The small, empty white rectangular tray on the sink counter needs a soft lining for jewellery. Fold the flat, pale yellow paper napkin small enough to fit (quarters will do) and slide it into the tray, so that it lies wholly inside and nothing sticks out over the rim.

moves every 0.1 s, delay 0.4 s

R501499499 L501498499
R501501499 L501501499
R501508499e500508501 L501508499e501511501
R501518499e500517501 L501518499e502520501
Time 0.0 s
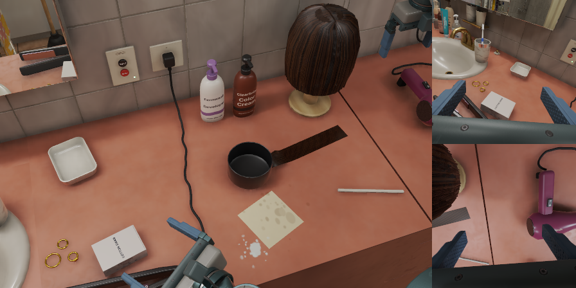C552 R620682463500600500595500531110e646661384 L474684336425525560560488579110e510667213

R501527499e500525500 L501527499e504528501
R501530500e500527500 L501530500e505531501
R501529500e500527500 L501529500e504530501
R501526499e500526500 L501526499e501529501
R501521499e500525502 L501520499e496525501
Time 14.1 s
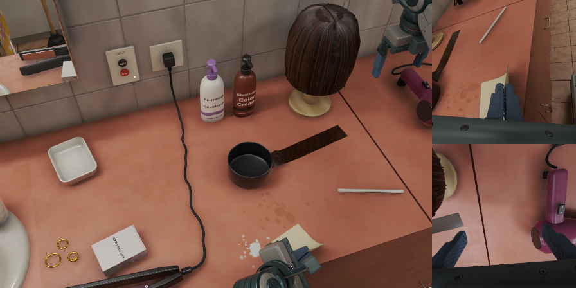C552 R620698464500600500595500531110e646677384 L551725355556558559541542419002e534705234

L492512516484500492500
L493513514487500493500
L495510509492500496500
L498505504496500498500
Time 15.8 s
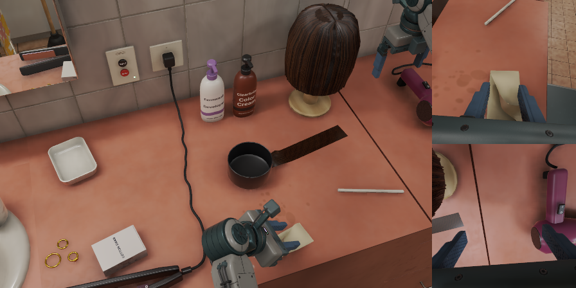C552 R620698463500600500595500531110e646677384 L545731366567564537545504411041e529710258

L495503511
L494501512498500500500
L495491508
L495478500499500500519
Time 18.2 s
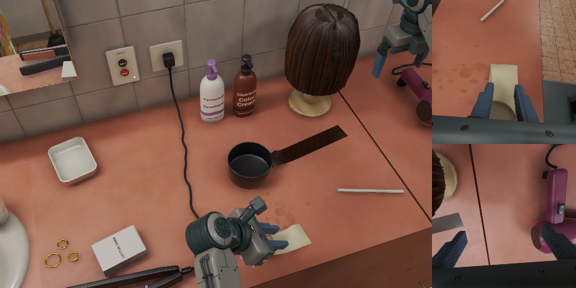C552 R620698464500600500595500531110e646677384 L540731364571564530539500408030e522709260

L497506495500495500500
L499503494501490500500
L501502491500484501500
L501502489500480501500
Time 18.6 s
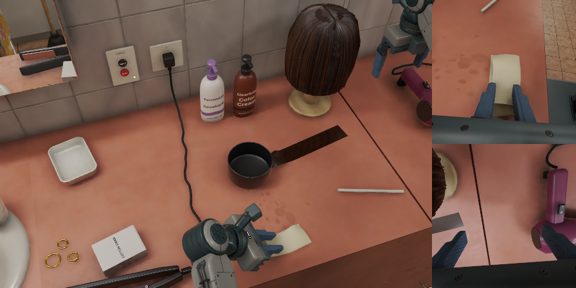C552 R619698463500600500595500531110e646677384 L537735363571564530539499408024e521708259

L502502487500477500500
L502502487500476500500
L503502487499476500500
L503502488499476500500
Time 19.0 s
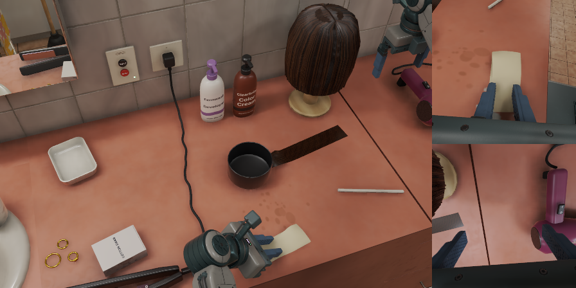C552 R620698463500600500595500531110e646677384 L537735361565564541553500415024e521706250

L504502489499476500500
L504502489500476500500
L504502489499476501500
L504502490499475501500
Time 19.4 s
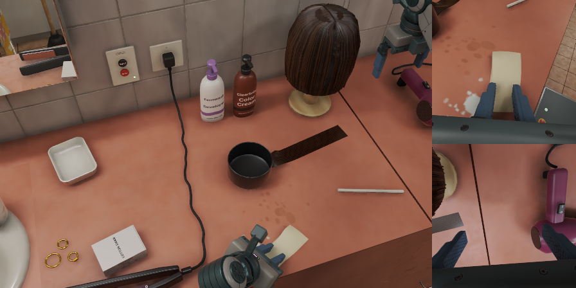C552 R620698463500600500595500531110e646677384 L538735357552564556573500432024e524703237

L505502491499475500500
L505502491500475500500
L505502491499476500500
L505502491499476500500
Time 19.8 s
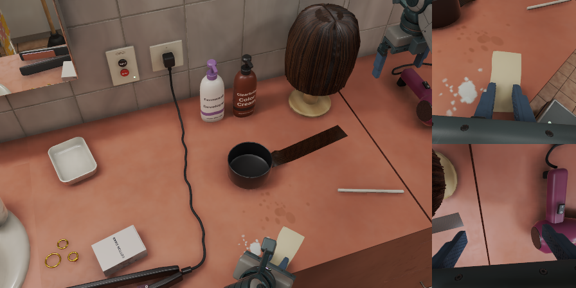C552 R620698463500600500595500531110e646677384 L539735354535564569589500455024e534702227

L504501492499476500500
L504501493499476500500
L504501493499477500500
L504501494499479500500
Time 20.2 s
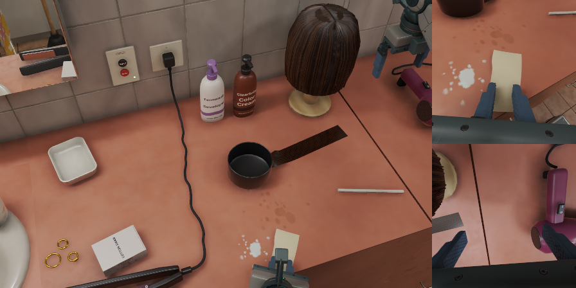C552 R620698463500600500595500531110e646677384 L540735352515564576598500481024e551702221

L503501496499485500500
hold
hold
hold
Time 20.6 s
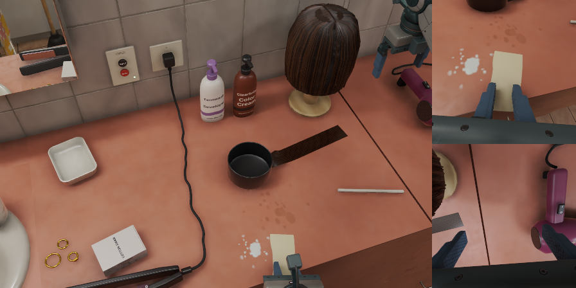C552 R620698463500600500595500531110e646677384 L541735350497564577600500504024e566701221

L500501498500500500500
hold
hold
L500501499
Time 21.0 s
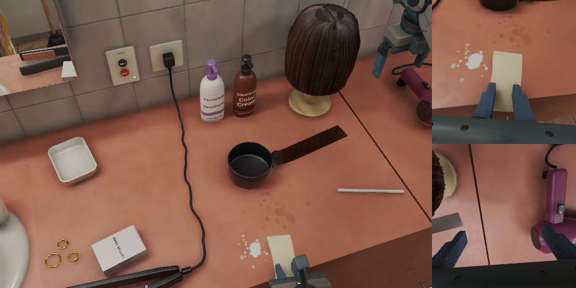C552 R620698464500600500595500531110e646677384 L541735349490564576599500513024e578700222

L500498499
L500492499500502501500
L501488499502507503503
L502487499506516508500
L504489498509526513506
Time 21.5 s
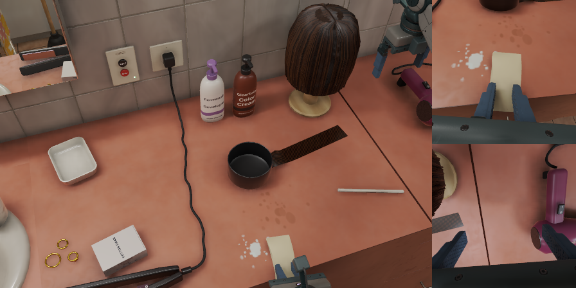C552 R620698464500600500595500531110e646677384 L541735349490564576599500513024e578699222

L505490496513536517500
L505490494515542520509
L505491492516545522500
L504492491517547523504
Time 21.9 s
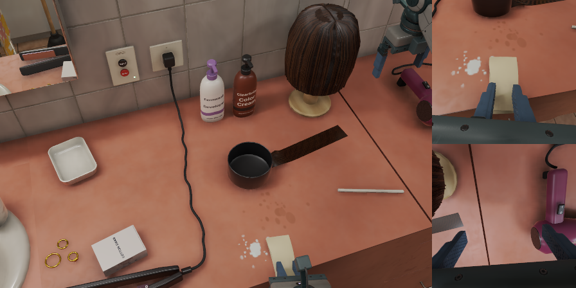C552 R620698464500600500595500531110e646677384 L542732349497560580600507499024e571699218

L504494490517547523500
L502496489518547523503
L501499488517547522500
L500501488516544521500
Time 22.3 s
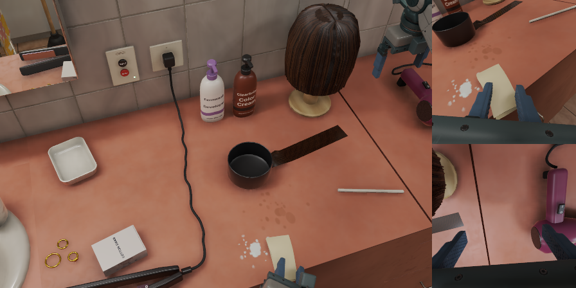C552 R620698463500600500595500531110e646677384 L544729347526548584583534455037e545695212

L499502490514539518500
L499504493511529514500
L499507497508519509500
L499510501504510505503
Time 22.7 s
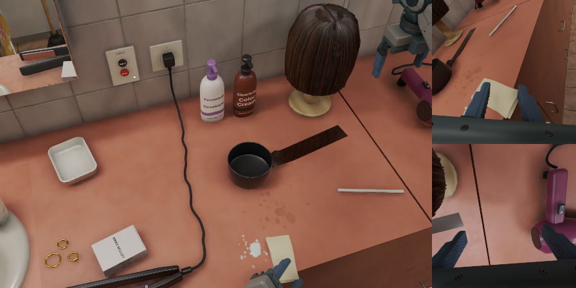C552 R620698463500600500595500531110e646677384 L544729344556543570539561431040e523692216

L499512504
L500511505
hold
hold
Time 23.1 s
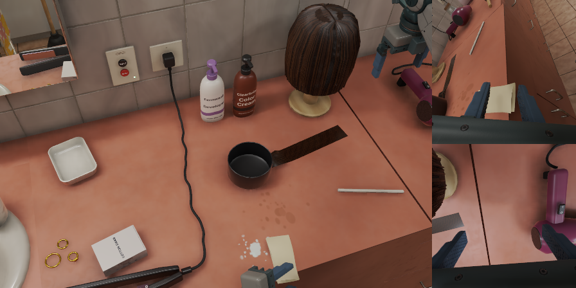C552 R619698464500600500595500531110e646677384 L543731342568544559513571431040e518693220

hold
hold
hold
hold
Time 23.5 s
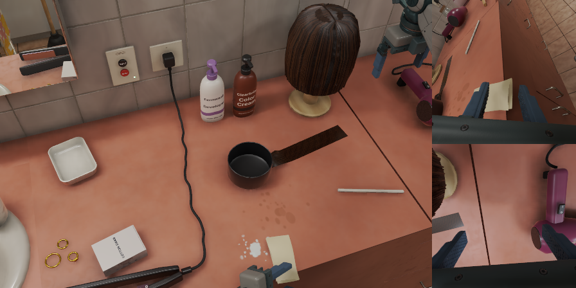C552 R620698463500600500595500531110e646677384 L543735344569544557511572431043e520696224

L500499500500500500460
L500499500500500500460
L501499500500500500460
L501499499
L501499499500500500474
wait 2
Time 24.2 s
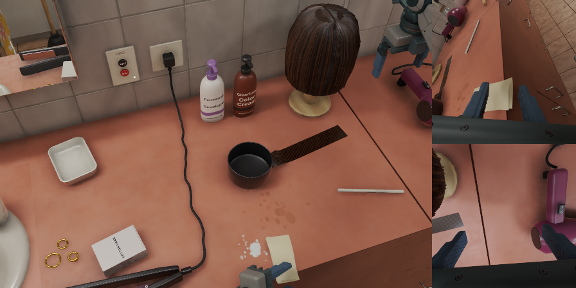C552 R620698463500600500595500531110e646677384 L543735344569545557511572431026e520696224

hold
L500498499497500500500
L500491501493501500500
L500484504489501499500
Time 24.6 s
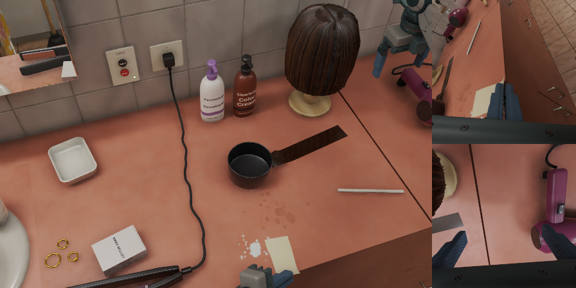C552 R620698463500600500595500531110e646677384 L543734344569544558511573432002e519696224

L500478507486500498500
L499476509484500498500
L499475510484500498500
L499477511483500497500
L499479512481500497500
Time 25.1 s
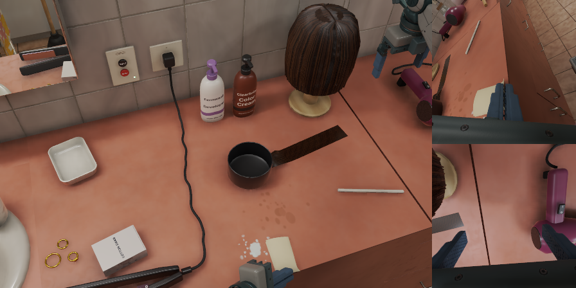C552 R620698463500600500595500531110e646677384 L543731345569548554511567426002e518696225

L499482513480500497500
L498483514479500497500
L498486516478500497500
L498488517477500496500
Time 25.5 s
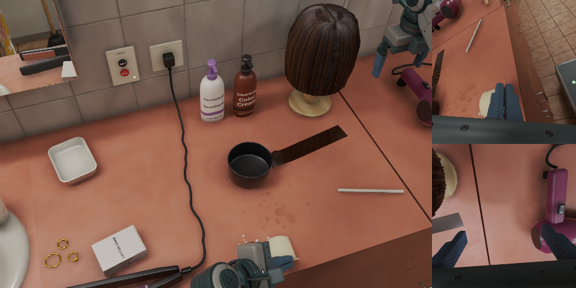C552 R620698463500600500595500531110e646677384 L542723349571556542513549414002e513698236

L498492519478500496500
L498496521479500497500
L497501522482500497500
L497505522484500498500
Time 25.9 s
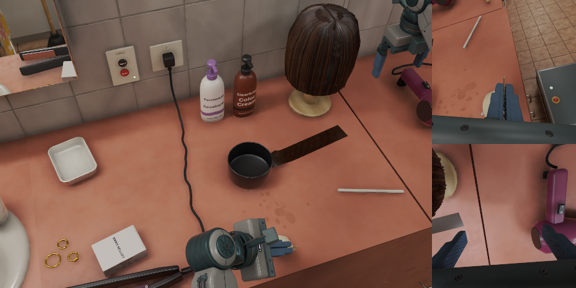C552 R620698463500600500595500531110e646677384 L541718354573562527514525404002e514704251

L497509522488500498500
L498513520
L498518516
L499522510
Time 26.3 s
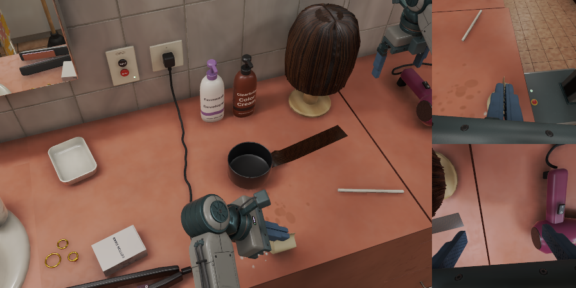C552 R620698464500600500595500531110e646677384 L540718361575564513515503401002e518707269

L500524504502500501500
L501523498503500501500
L501518495503500501500
L501510495502500501500
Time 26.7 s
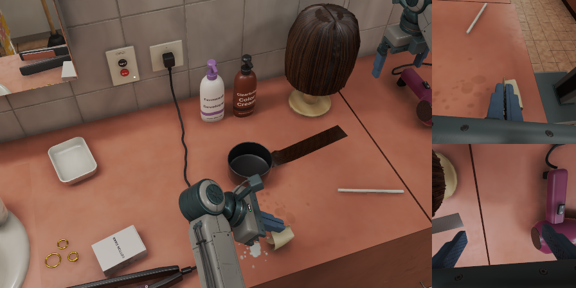C552 R620698464500600500595500531110e646677383 L540724368576564509515496401002e522709277

hold
hold
hold
hold
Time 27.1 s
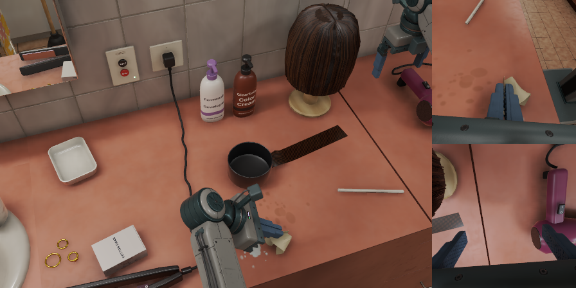C552 R620698463500600500595500531110e646677383 L540731367576564511515500401002e524709275

hold
L501499499500500500534
hold
hold
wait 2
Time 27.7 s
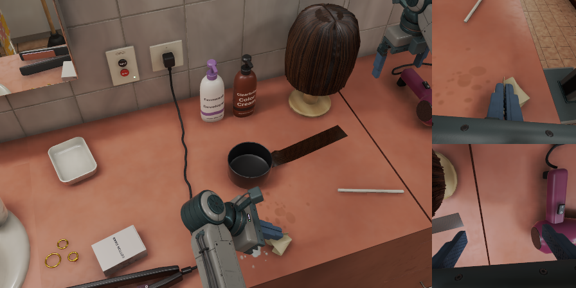C552 R620698464500600500595500531110e646677383 L540731367576565511515500401002e524709275

hold
L500499500501500500500
L499500504
L499501508502500500500
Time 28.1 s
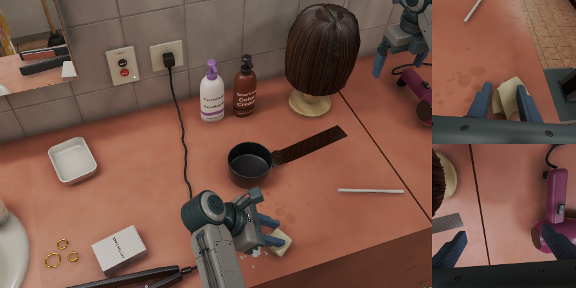C552 R620698463500600500595500531110e646677383 L540731367576565511515500401036e524709275

L499497510
L499491508
L498481503
L495475496501498500522
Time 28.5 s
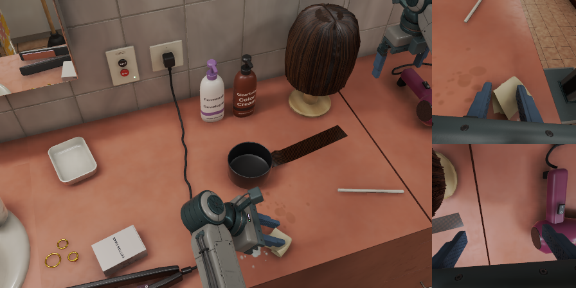C552 R620698463500600500595500531110e646677383 L539731367576564512515500401036e524709276

L488476489500494500500
L482481483499489500534
L480488482499487499500
L481492483499489499500
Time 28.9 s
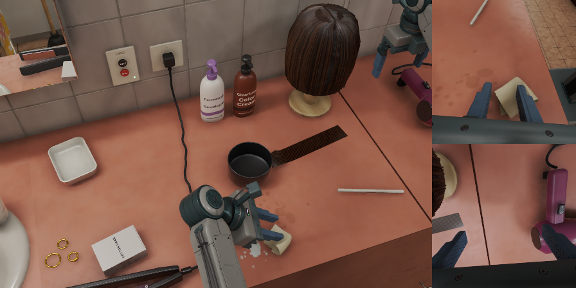C552 R620698464500600500595500531110e646677383 L539728370576564512515502401036e522709277

L488496489499493499500
hold
hold
hold
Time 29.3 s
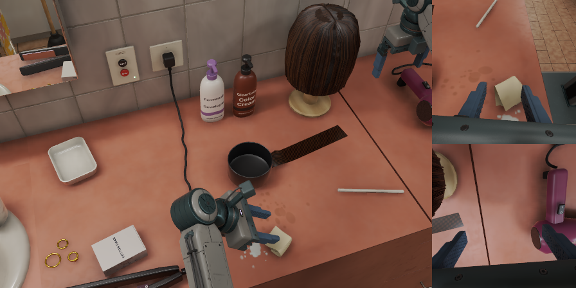C552 R620698463500600500595500531110e646677383 L533723365574564520526501403070e513705266

hold
hold
hold
hold
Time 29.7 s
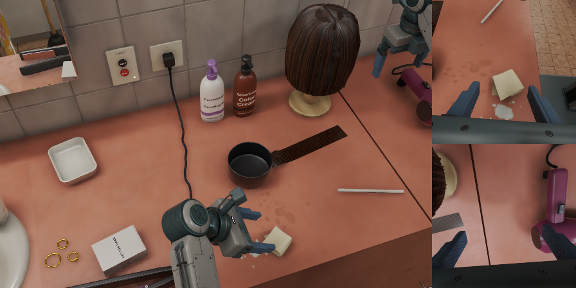C552 R620698464500600500595500531110e646677384 L531722364573564523530500405070e510704264

hold
L503499500500492500496
L506500501500482500486
L510501502501469500500
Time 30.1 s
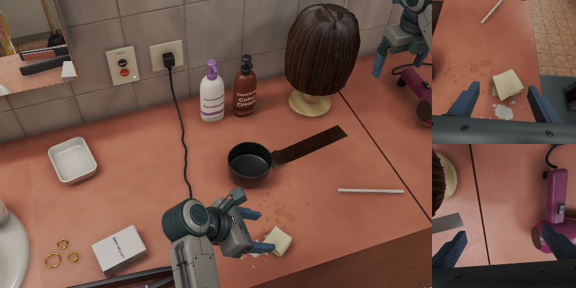C552 R620698463500600500595500531110e646677384 L531722363573564523530500405070e510704264

L512502503501458501475
L513502503500449500500
L512502503501444500481
L511502502501441500500
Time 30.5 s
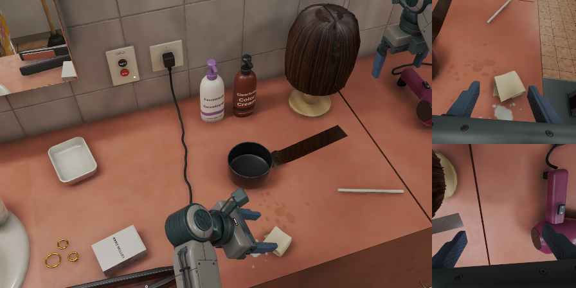C552 R619698464500600500595500531110e646677384 L532723364568564535545500411070e511704257

L509503502502441500493
L507503501501446500500
L505505500501454500500
L503508499500468500500
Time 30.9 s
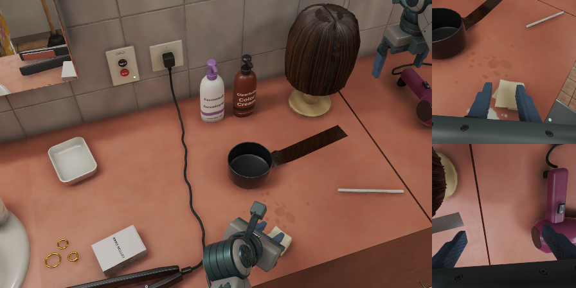C552 R620698463500600500595500531110e646677384 L535724365542565564583500445034e521705244

L502511498500480500500
L501514499500490500500
L500516499
L500516499
